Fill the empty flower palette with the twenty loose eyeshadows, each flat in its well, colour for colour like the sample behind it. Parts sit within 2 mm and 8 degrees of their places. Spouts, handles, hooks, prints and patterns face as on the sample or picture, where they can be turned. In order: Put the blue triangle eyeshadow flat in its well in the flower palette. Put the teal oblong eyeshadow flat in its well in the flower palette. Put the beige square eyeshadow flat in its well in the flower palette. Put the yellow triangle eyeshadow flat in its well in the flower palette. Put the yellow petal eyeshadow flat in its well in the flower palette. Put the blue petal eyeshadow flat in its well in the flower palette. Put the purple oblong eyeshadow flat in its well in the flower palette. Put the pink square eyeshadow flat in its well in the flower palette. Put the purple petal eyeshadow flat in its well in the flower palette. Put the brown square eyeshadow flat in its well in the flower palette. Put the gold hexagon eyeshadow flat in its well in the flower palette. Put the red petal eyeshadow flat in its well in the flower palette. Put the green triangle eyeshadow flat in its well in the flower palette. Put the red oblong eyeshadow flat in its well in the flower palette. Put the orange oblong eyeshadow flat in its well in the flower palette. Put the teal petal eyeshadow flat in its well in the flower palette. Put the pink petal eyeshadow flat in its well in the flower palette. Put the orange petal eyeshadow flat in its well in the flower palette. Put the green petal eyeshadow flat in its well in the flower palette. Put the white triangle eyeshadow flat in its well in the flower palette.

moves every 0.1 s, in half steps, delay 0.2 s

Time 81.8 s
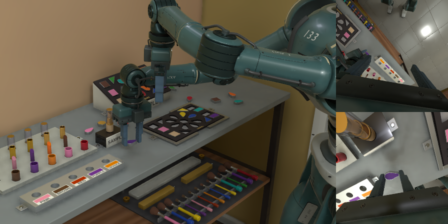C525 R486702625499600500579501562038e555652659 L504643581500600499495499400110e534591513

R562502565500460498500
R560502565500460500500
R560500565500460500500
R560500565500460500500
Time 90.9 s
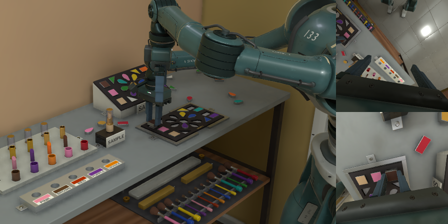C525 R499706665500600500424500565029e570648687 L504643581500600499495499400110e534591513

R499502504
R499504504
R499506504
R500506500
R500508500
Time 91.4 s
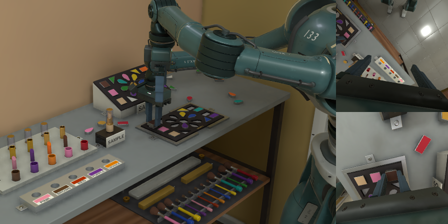C525 R499707666500600500424500565029e570648687 L504643581500600499495499400110e534591513

R500510500
hold
hold
R500500500
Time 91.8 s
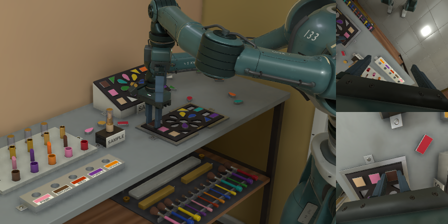C525 R499709666500600500424500565029e571648687 L504643581500600499495499400110e534591513

hold
R500500500500500500504
hold
hold
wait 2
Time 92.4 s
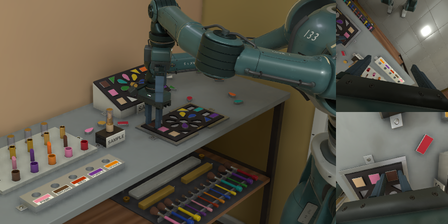C525 R499709666500600500424500565033e571648687 L504643581500600499495499400110e534591513

hold
R500492500
R495482497500500500504
R471476478500496500500
R445478457500490500500
R432486445500488500500
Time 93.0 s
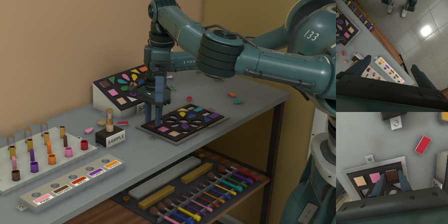C525 R496706664500600500424500564037e568647685 L504643581500600499495499400110e534591513

R433492448500488500500
R459498469500492500500
R485498488
hold
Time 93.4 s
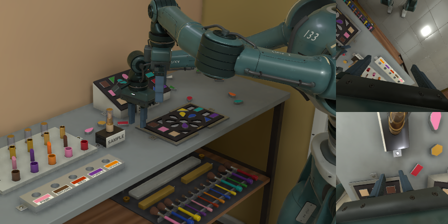C525 R484704655500600500419500558037e556644673 L504643581500600499495499400110e534591513

R500500500
hold
B501500500
B509497500
B522491500
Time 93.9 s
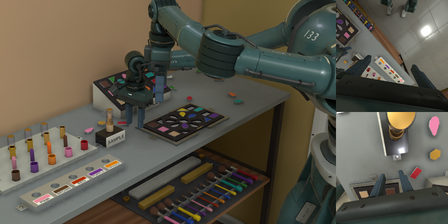C525 R484704655500600500419500558037e556644673 L504643581500600499495499400110e534591513

B537485500
B547481500
B550479500
B547481500
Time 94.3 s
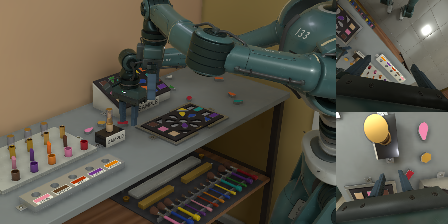C525 R471704661500600500419500558037e543644679 L491643587500600499495499400110e521591519

B537485500
B522491500
hold
hold
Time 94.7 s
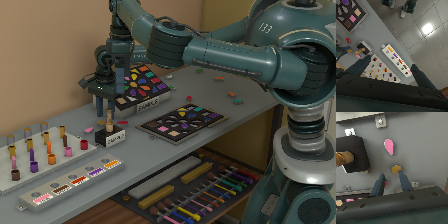C525 R455704668500600500419500558037e528644686 L475643594500600499495499400110e505591526

hold
hold
hold
hold
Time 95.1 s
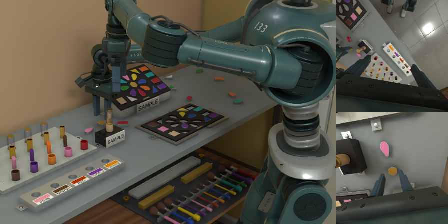C525 R455704668500600500419500558037e528644686 L476643594500600499495499400110e506591526

hold
R498522501
R495542503500500500497
R498536501
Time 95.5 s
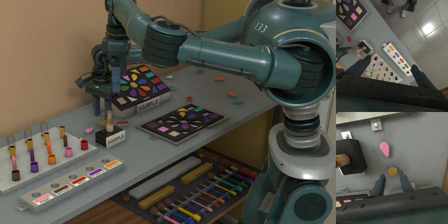C525 R455704668500600500419500558037e528644686 L475643594500600499495499400110e506591526

R500514500500500500497
hold
R500500500500500500497
hold
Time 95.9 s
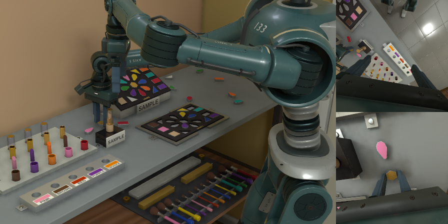C525 R455710668500600500419500558030e527645684 L475643594500600499495499400110e506591526

R498500500500500500497
hold
hold
R500486500500500500497
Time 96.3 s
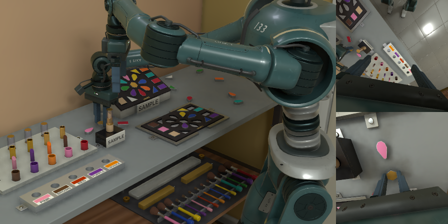C525 R455710668500600500419500558027e527645684 L475643594500600499495499400110e506591526

R504472501
R514466503500496500500
R530472506500492500500
R556480508500486500500
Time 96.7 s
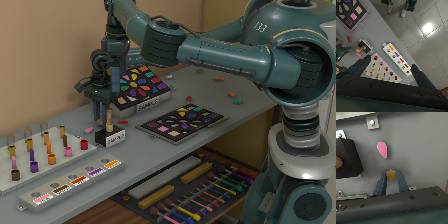C525 R455706668500600500418500558027e528644686 L475643594500600499495499400110e506591526

R579486512500484500500
R597492517500484500500
R603498516500484500500
R608500515500484498500
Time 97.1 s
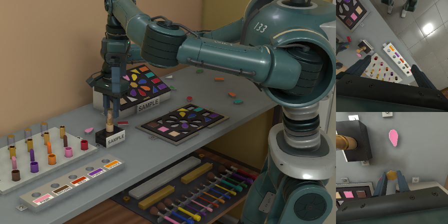C525 R468702670500600500413500550027e540646700 L475643594500600499495499400110e506591526

R608502515500484498500e580494560
R605502517500484500500
R605502517500484500500
R605500517499484498500
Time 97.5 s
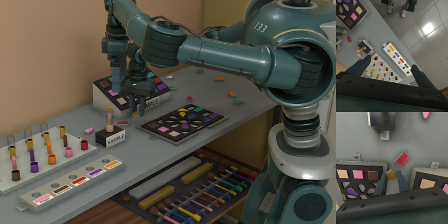C525 R490702673499600500408499539027e557644713 L475643594500600499495499400110e506592526

R604502514499484498500
R599504515500484498500
R592508513500484500500
R568512509500486500500
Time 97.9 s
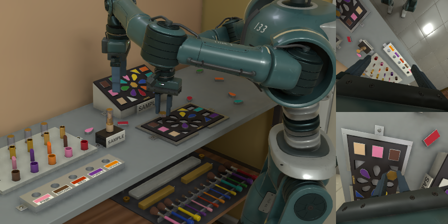C525 R512702676500600500404500528027e573635722 L475643594500600499495499400110e506591526

R542516507500488498500
R520516503
R506514501
R500508500
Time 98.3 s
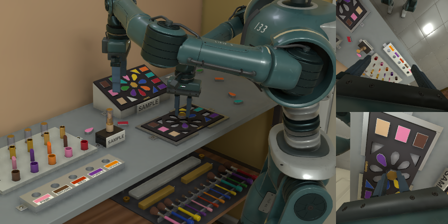C525 R525705678500600500402500519027e579629725 L475643594500600499495499400110e506591526

hold
hold
R500502502
R500506502
R500508502
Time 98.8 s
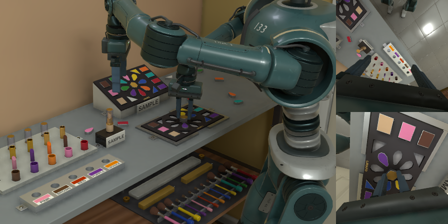C525 R525706678500600500402500519027e579629725 L475643594500600499495499400110e506591526

R500510500
R500510500
R500510500
hold
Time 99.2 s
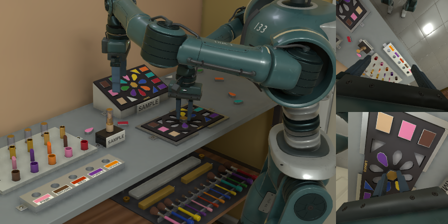C525 R525708678500600500402500519027e579630725 L475643594500600499495499400110e506591526

hold
hold
R500500500500502500504
hold
hold
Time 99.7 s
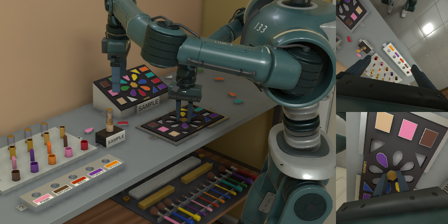C525 R525709678500600500402500519027e578631725 L475643594500600499495499400110e506591526

hold
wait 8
R500492500
R500482502
R501476513500498502500
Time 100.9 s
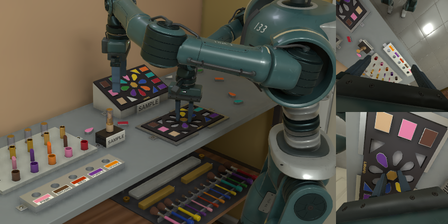C525 R525708678500600500402500519031e579630725 L475643594500600499495499400110e506591526

R505476530500496500500
R507478560500494500500
R511482587500492500500
R512490606500492500500
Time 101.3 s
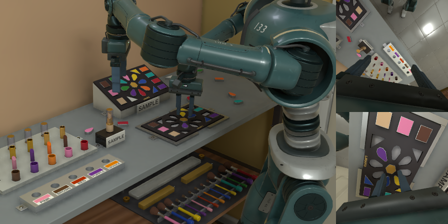C525 R526703684500600500401500517031e582622727 L475643594500600499495499400110e506591526

R512496613500494500500
R512500615500494500500
R512500613500492500500
R513506609500492500500
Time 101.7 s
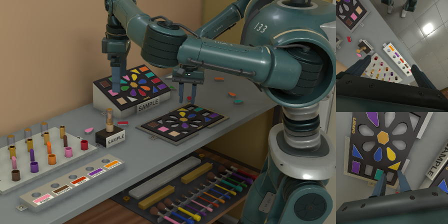C525 R528702707500600500401500512031e588606729 L475643594500600499495499400110e506591526

R512512598500494500500
R508516572500494500500
R505518545500494500500
R503512519
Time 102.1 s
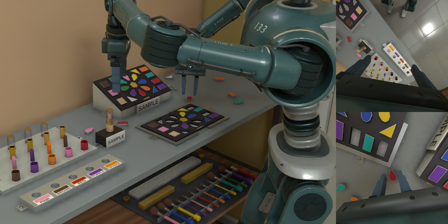C525 R531704727500600500400500507031e589601729 L475643594500600499495499400110e506591526

R502504507
hold
R500500500
R500504500
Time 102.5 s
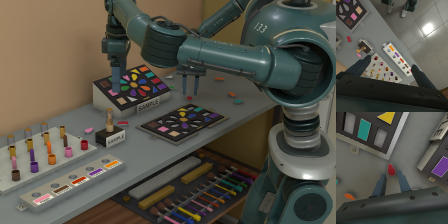C525 R532705730500600500400500506031e589602729 L475643594500600499495499400110e506591526

R499516498
R500526498500500500497
R500524498
R500512500500500500497
